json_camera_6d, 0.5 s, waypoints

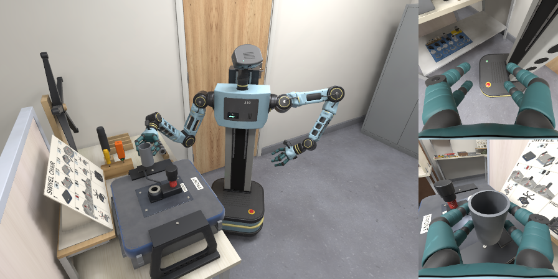R -302 56 1146, -1 75 -66, -100 1 2, 51, tips 18 -33 130, 19 35 131, -19 35 131, -19 -32 131. L 408 122 1478, -76 42 48, 24 -51 83, 59, tips 19 38 131, 19 -37 131, -19 -37 131, -19 37 131. Base. Camera 1635, -2 -85 -52
{"right": {"position": [-0.302, 0.056, 1.146], "rotation": [-0.020, -0.665, -0.747, -1.000, 0.009, 0.019], "gripper": 0.051, "thumb": [0.018, -0.033, 0.130], "index": [0.019, 0.035, 0.131], "middle": [-0.019, 0.035, 0.131], "ring": [-0.019, -0.032, 0.131]}, "left": {"position": [0.408, 0.122, 1.478], "rotation": [-0.598, -0.747, -0.290, 0.239, -0.512, 0.825], "gripper": 0.059, "thumb": [0.019, 0.038, 0.131], "index": [0.019, -0.037, 0.131], "middle": [-0.019, -0.037, 0.131], "ring": [-0.019, 0.037, 0.131]}, "base": [0.000, 0.000, 0.000]}

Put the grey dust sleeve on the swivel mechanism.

{"right": {"position": [-0.253, 0.115, 1.025], "rotation": [0.048, -0.676, -0.736, -0.969, 0.146, -0.197], "gripper": 0.037, "thumb": [0.018, -0.012, 0.125], "index": [0.019, 0.001, 0.121], "middle": [-0.019, 0.001, 0.120], "ring": [-0.019, -0.001, 0.120]}, "left": {"position": [0.408, 0.122, 1.477], "rotation": [-0.599, -0.747, -0.289, 0.239, -0.511, 0.826], "gripper": 0.060, "thumb": [0.019, 0.038, 0.131], "index": [0.019, -0.038, 0.131], "middle": [-0.019, -0.038, 0.131], "ring": [-0.019, 0.038, 0.131]}, "base": [0.000, 0.000, 0.000]}
